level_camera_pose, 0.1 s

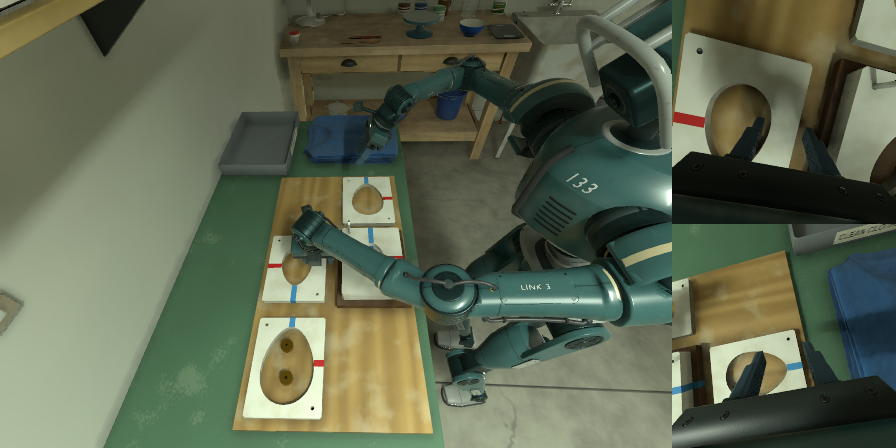R 50 615 801, -49 87 0, 1 1 100, 52. L -75 710 476, 1 97 26, 100 0 -2, 54. Base. Camera 749, -3 76 65, 100 4 0
R512654450451587500501501600052 L481678369501597526600500498054 B500500500

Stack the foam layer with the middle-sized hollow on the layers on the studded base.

L481680369
